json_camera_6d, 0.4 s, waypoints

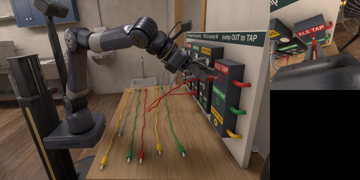R 209 -45 470, 83 55 13, -9 35 -93, 15. Base. Camera 404, -10 -94 -34
{"arm": {"position": [0.209, -0.045, 0.470], "rotation": [0.555, -0.759, -0.340, -0.089, 0.352, -0.932], "gripper": 0.015}, "base": [0.000, 0.000, 0.000]}

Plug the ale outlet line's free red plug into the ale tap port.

{"arm": {"position": [0.232, -0.046, 0.467], "rotation": [0.557, -0.755, -0.346, -0.100, 0.352, -0.930], "gripper": 0.000}, "base": [0.000, 0.000, 0.000]}
